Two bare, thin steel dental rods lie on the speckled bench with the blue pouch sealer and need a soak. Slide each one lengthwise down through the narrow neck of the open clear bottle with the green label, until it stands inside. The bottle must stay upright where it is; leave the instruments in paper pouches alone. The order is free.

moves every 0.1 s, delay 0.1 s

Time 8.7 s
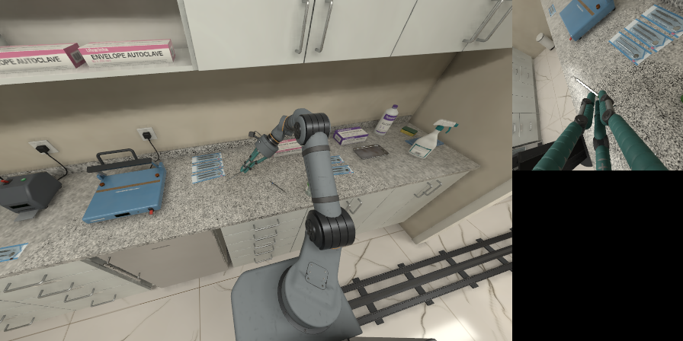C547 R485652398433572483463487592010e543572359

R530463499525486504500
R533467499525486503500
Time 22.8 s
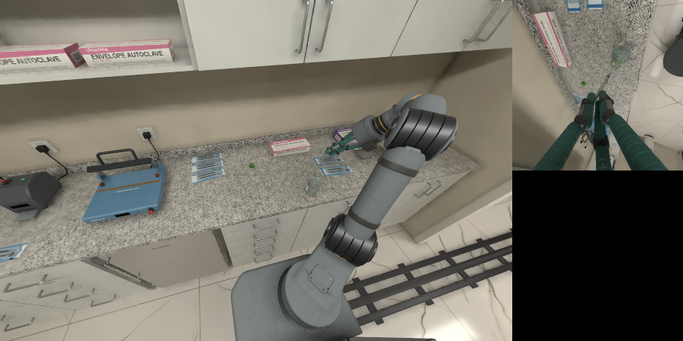C547 R580621393452582532568558454010e582552322

R502510499
R502509499500500499500
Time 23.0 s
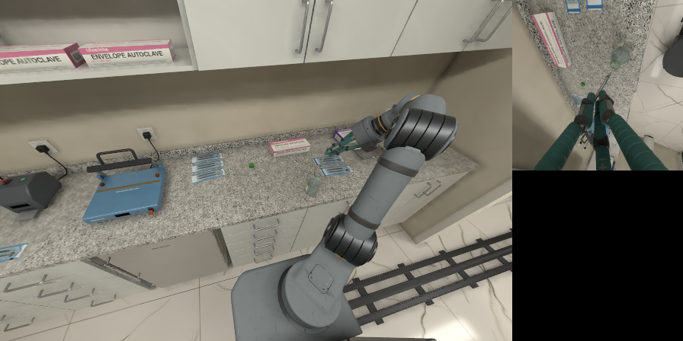C547 R580623393453582532568557454010e582552322

R501505499
R502503499
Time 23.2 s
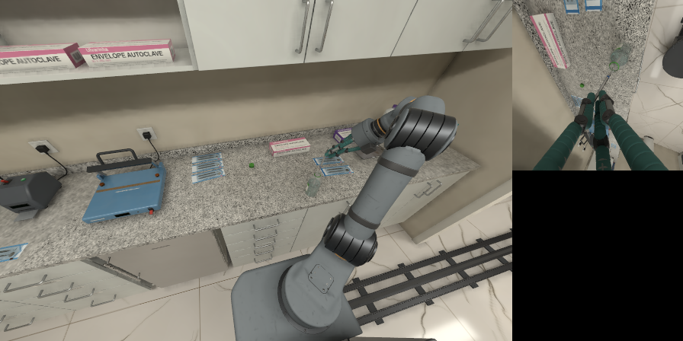C547 R580624393453582532568557454010e582552322

R502502498
R503502498
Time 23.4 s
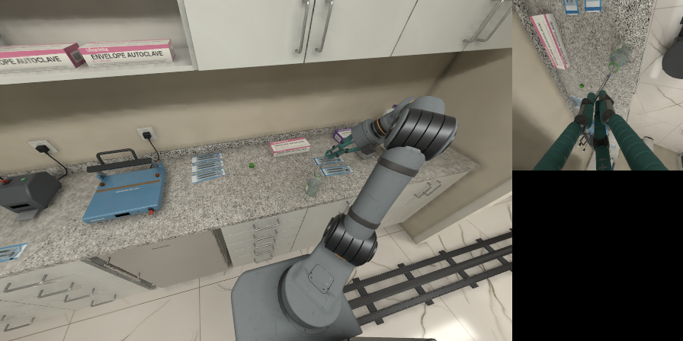C547 R581625392453582532568557454010e582552322

R503502498
R501503499
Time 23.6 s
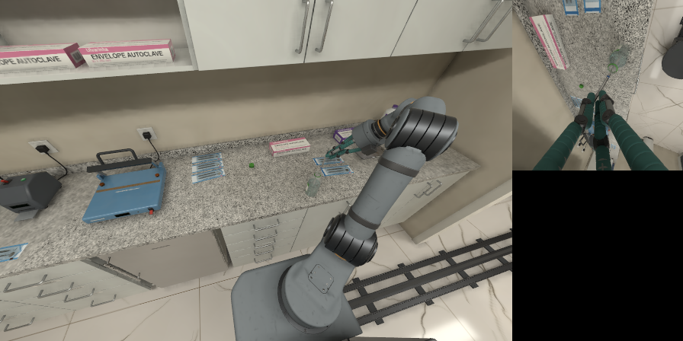C547 R582625392453582532568557454010e582552322

R500503500
hold
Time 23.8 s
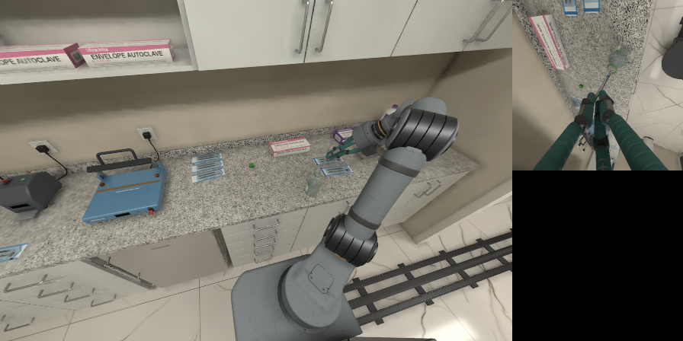C547 R582626392453582532568557454010e582552322

hold
R500500500
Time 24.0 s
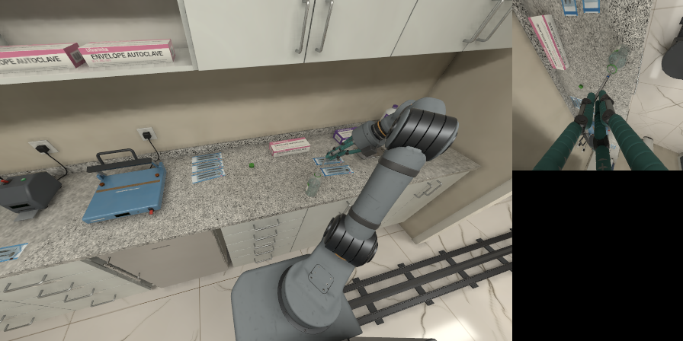C547 R582626392453582532568557454010e583552322

hold
hold
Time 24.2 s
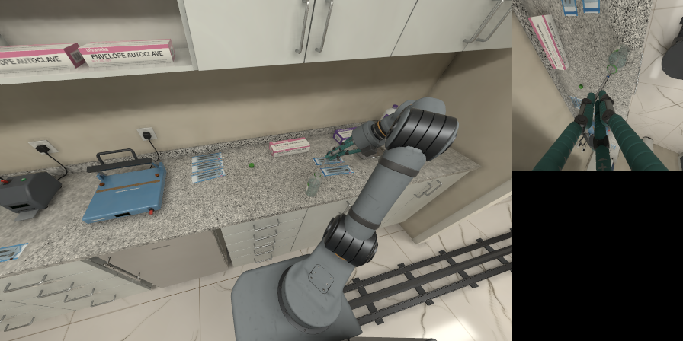C547 R582626392453582532568557454010e582552322

hold
hold
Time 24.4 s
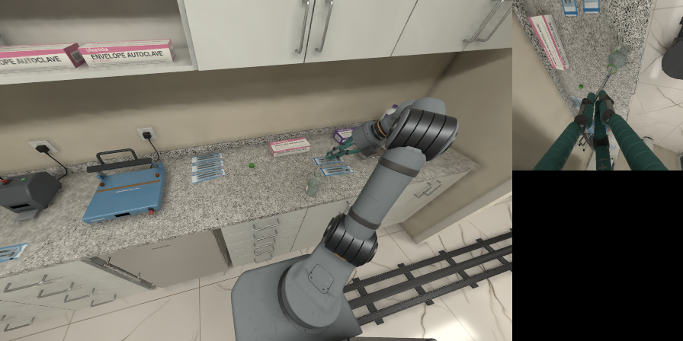C547 R582626392453582532568557454010e582552322

R498503501499500498500
R496506503498500496500
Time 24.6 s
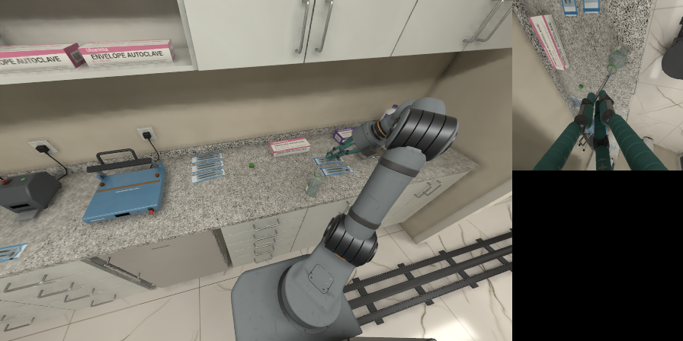C547 R582627392454582532569557454010e582552322

R492510505496500494500
R492514505495500492500
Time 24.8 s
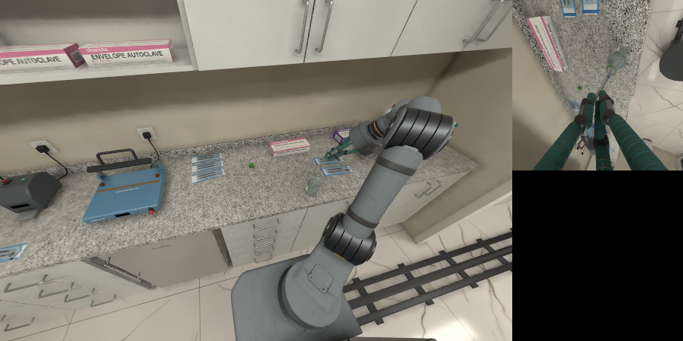C547 R580628393457585531570553453010e581552323

R494518503496500494500
R499521500498500497500
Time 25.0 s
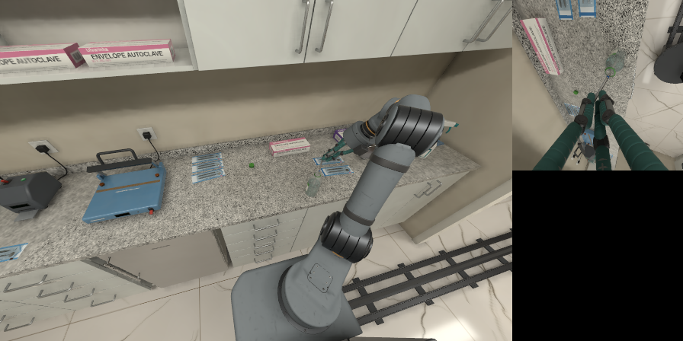C547 R579632394462588527574547451010e578552324

R503525499
R504528498
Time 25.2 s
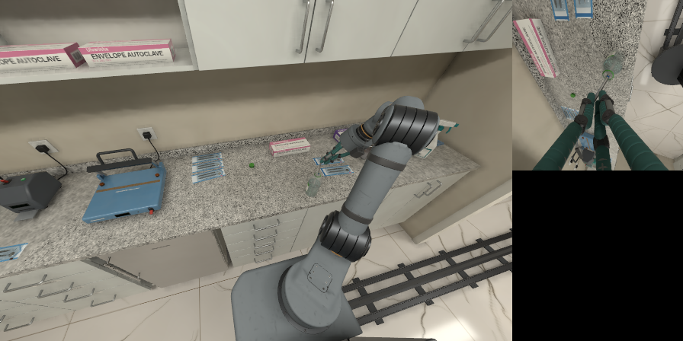C547 R579637394463589526574546451010e577552326

R503529498
R503527498
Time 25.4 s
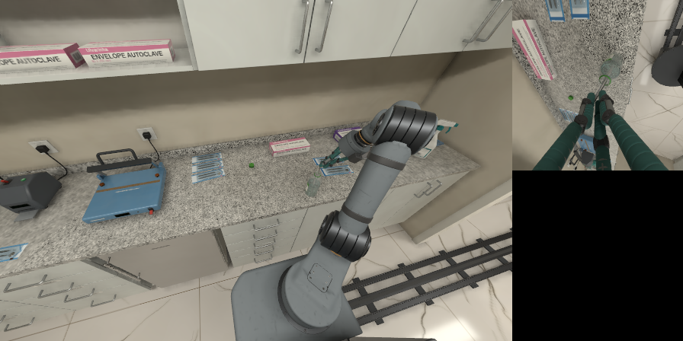C547 R579643393462589526574546451010e578553328

R502523498500501499500e507505503
R502518498
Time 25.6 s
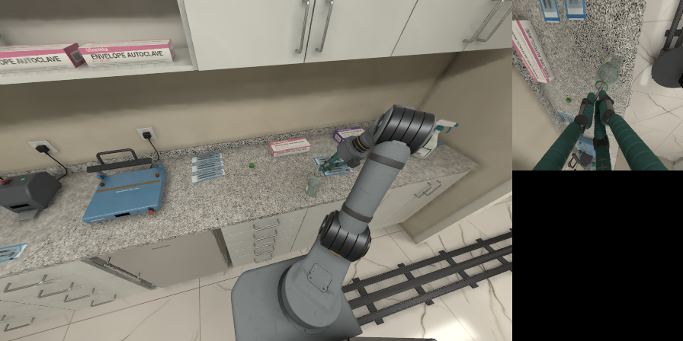C547 R580648393462589526574546451010e580555329

R502512498
R501506499500500500514
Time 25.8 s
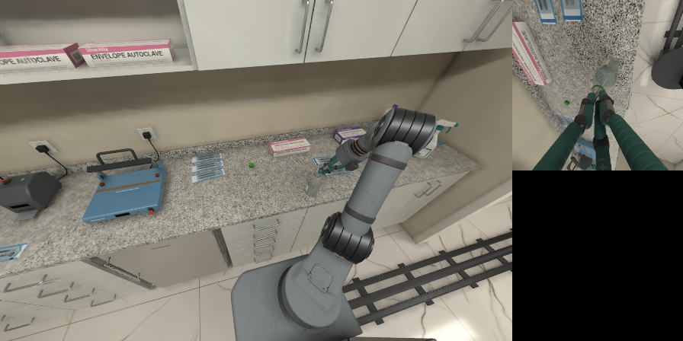C547 R580653393463589527574545450010e581556330

R500502500
R500501500
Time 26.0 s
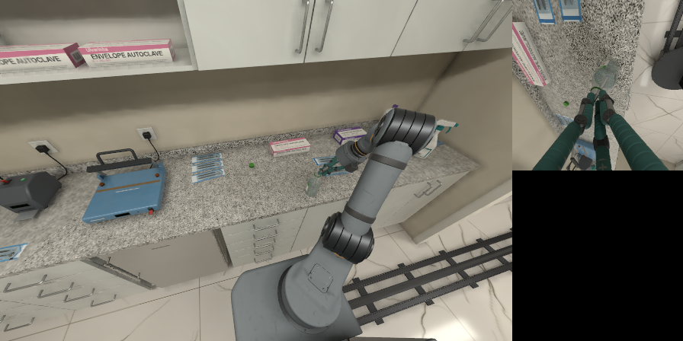C547 R581654392463589527574545450014e582556330

hold
hold
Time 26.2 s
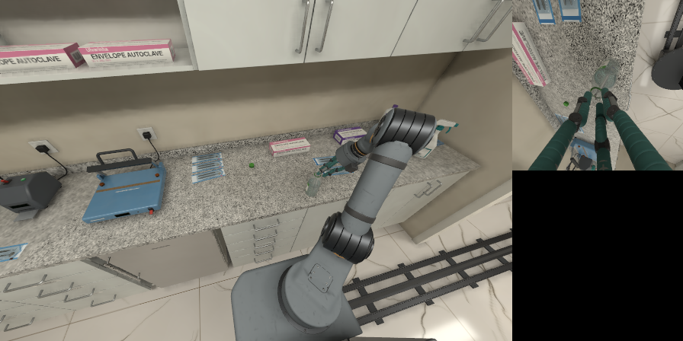C547 R581654392463589527574545450025e582556331

hold
hold
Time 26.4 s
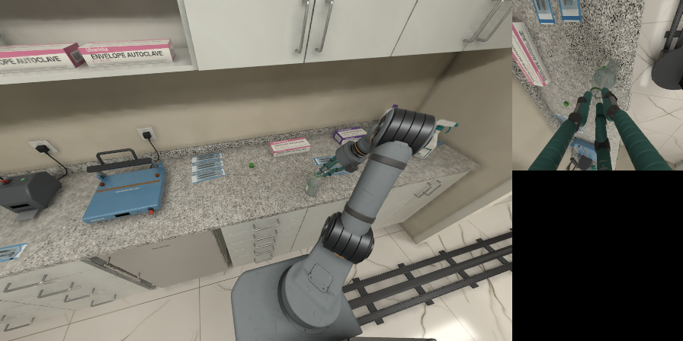C547 R581654392463589527574545450025e582556331

R503494498500500500512
R506488496500500500525
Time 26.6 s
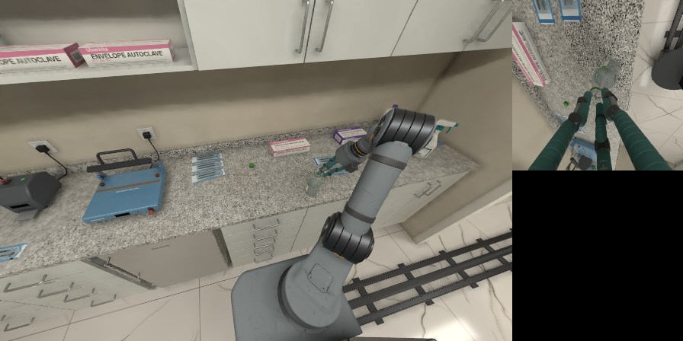C547 R581654392463589527574545450025e582556331

R511482492
R515479489500500501534
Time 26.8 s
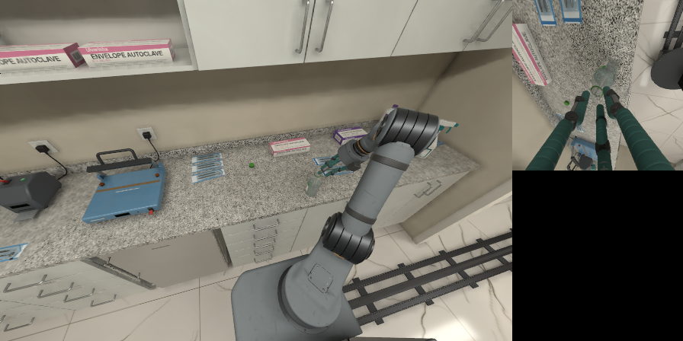C547 R582650391463589527574545450037e582555329

R520477486
R523478485500500500527
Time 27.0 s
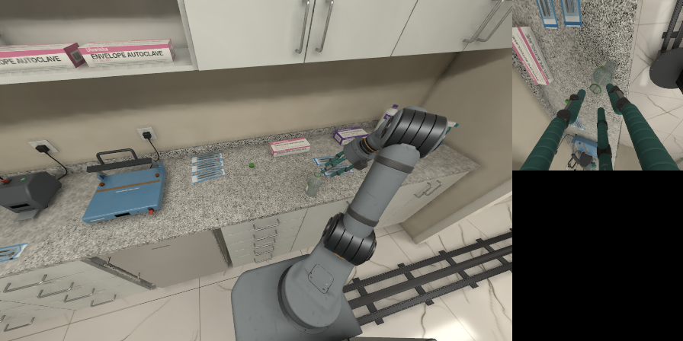C547 R586645389463589527574546450054e583554326

R521483486
R517488488500500501512
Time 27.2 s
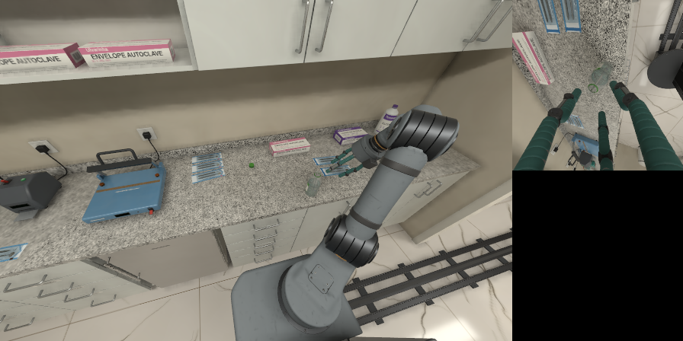C547 R591641385463589527574545450072e584553323

R512493492
R508496495
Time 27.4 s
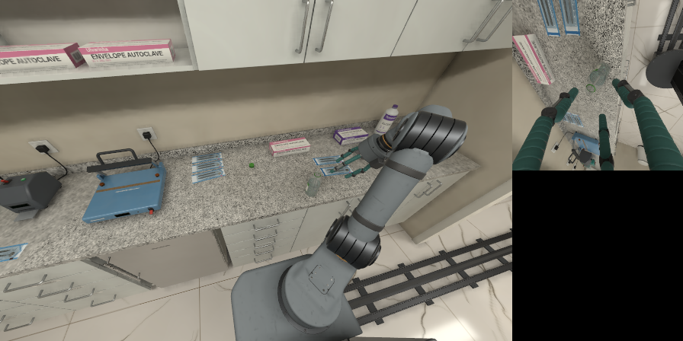C547 R595638383463589527573546450080e586553321

R503498498499499500500
hold
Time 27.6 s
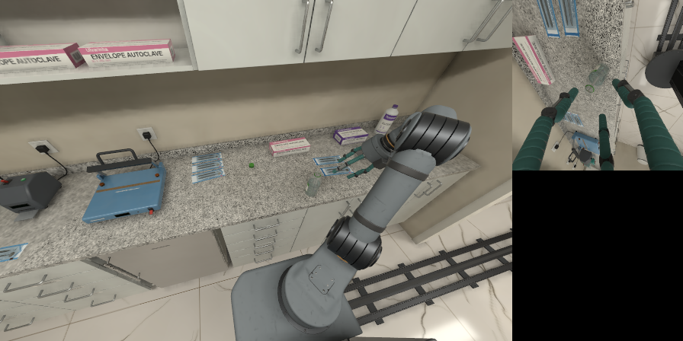C547 R596638382462589527573546450080e587553320

hold
hold
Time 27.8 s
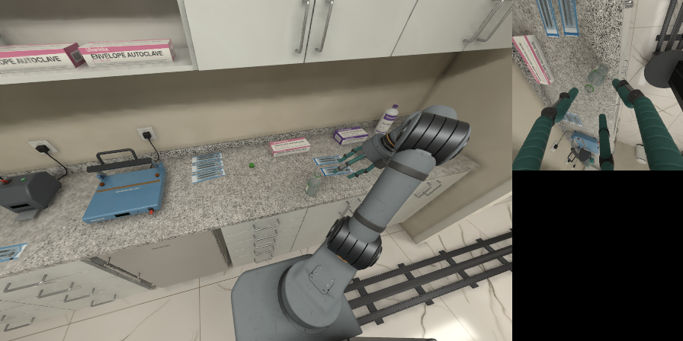C547 R596637382462589526574546450080e588553320

hold
hold
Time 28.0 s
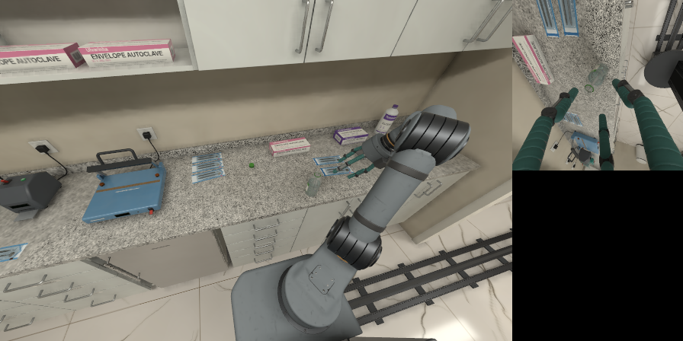C547 R596637382462589526574546450080e588553320

R500500500
hold
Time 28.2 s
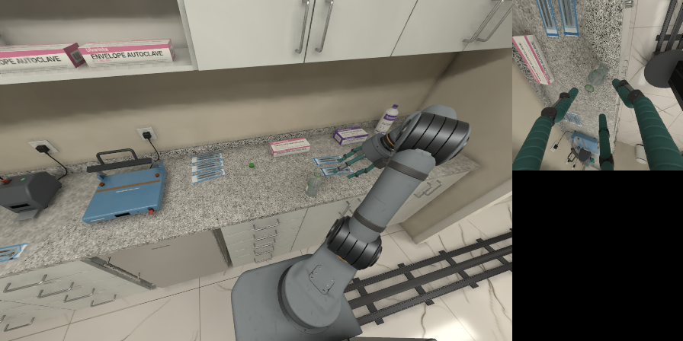C547 R596637382462589526574546450080e588553320

hold
hold
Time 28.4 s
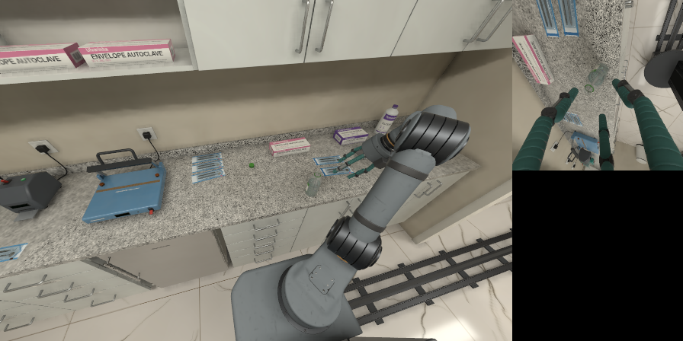C547 R596637382462589526574546450080e588553320

hold
hold
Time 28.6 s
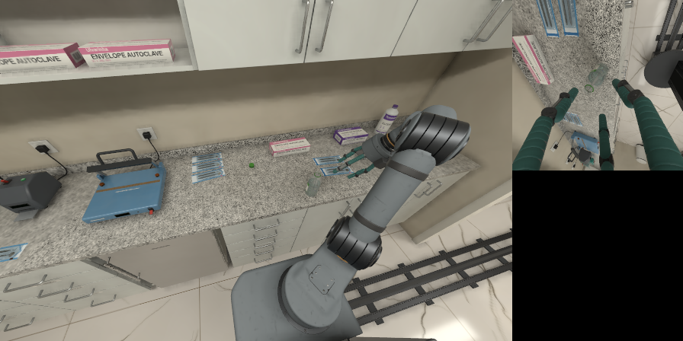C547 R596637382462589526574546450080e588553320

hold
hold
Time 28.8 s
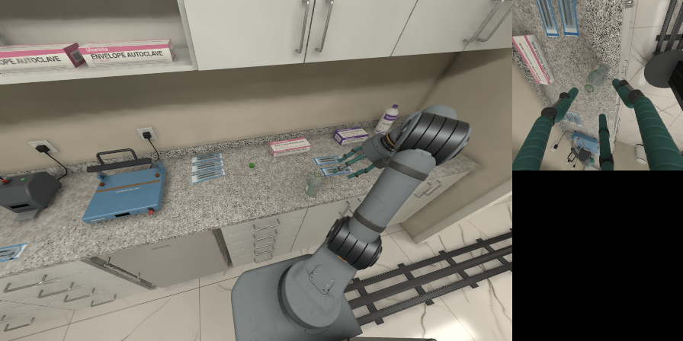C547 R596637382462589526574546450080e588553320

hold
hold
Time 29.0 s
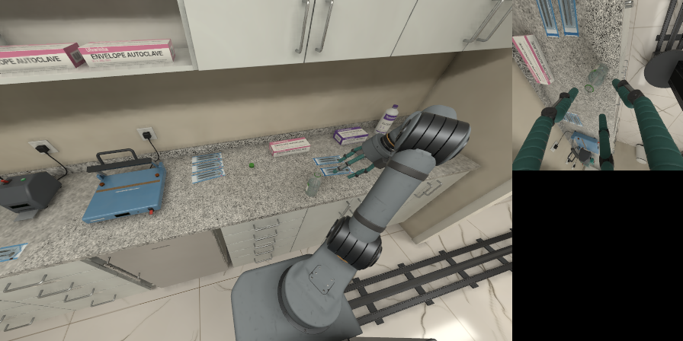C547 R596637382462589526574546450080e588553320

hold
hold
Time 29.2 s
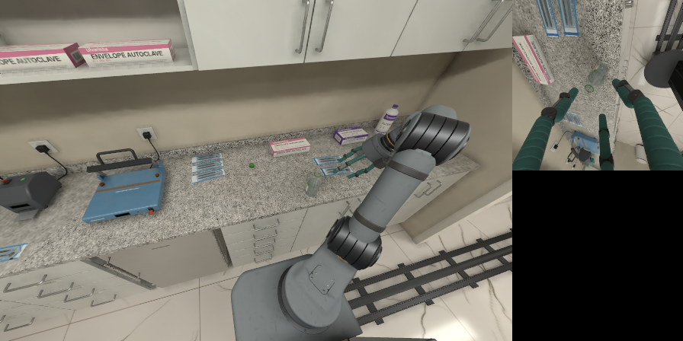C547 R596637382462589526574546450080e588553320

done
